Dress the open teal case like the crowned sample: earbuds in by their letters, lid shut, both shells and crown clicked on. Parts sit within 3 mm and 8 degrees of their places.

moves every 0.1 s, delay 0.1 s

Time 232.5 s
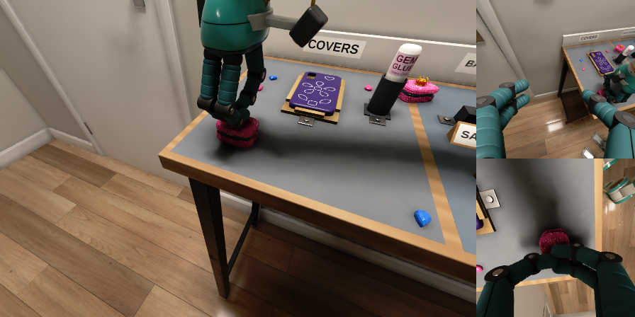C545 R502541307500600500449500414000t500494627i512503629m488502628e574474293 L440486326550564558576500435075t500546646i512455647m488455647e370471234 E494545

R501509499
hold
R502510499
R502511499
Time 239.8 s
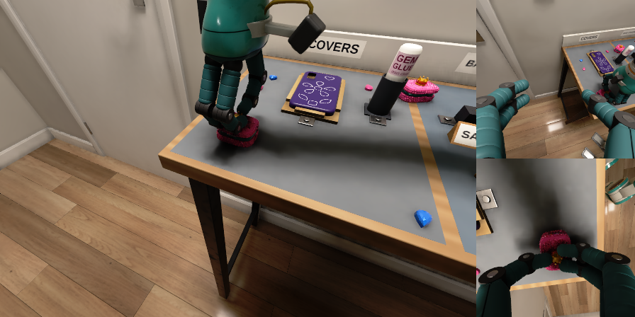C545 R502542307500600499449500414006t500487629i512510631m488511631e574475293 L441486326550564558576500435075t500546646i512455647m488455647e370471234 E494545

R500496500
Rm500496498
hold
hold
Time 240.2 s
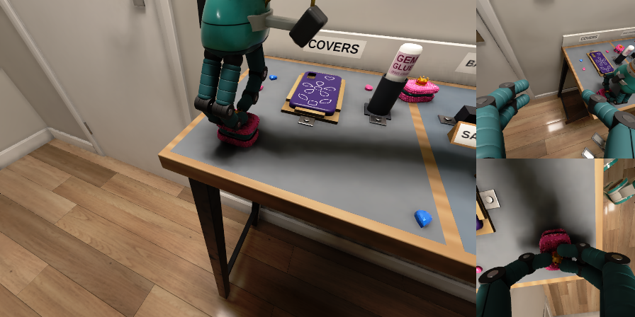C545 R502541307500600500449500414006t500487629i512510631m488511631e574475293 L441486326550564558576500435075t500546646i512455647m488455647e370471234 E494545

Rt500502500
hold
R499499500
Rm500496497
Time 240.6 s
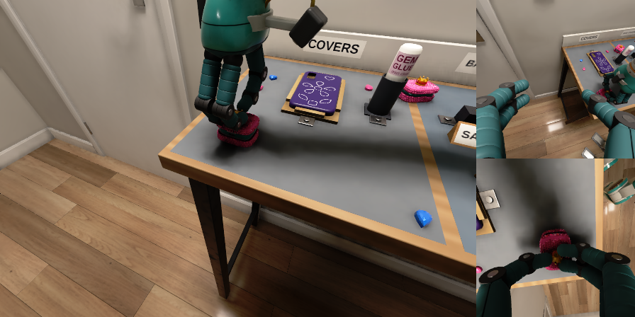C545 R502541307500600500449500414006t500487629i512510631m488511631e574475293 L441486326550564558576500435075t500546646i512455647m488455647e370471234 E494545

hold
hold
hold
R500496500
R500491500
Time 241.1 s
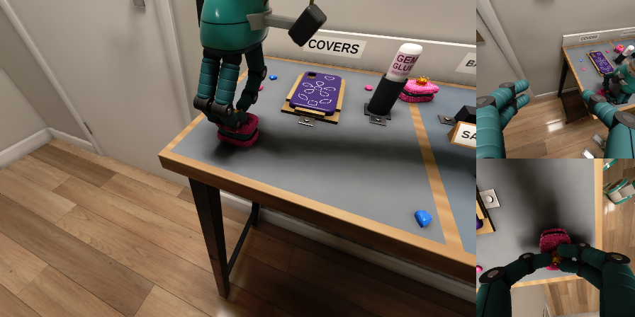C545 R502541307500600500449500414006t500487630i512510631m488511631e574475293 L441486326550564558576500435075t500546646i512455647m488455647e370471234 E494545

R500487500
R500486500
R500486500
R500488499
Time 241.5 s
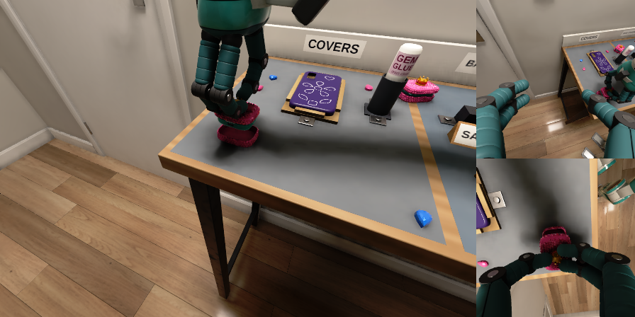C545 R502536308500600500449500414006t500487630i512510631m488511631e574472293 L441486326550564558576500435075t500546646i512455647m488455647e370471234 E494545

R500492499
R500496500
hold
hold
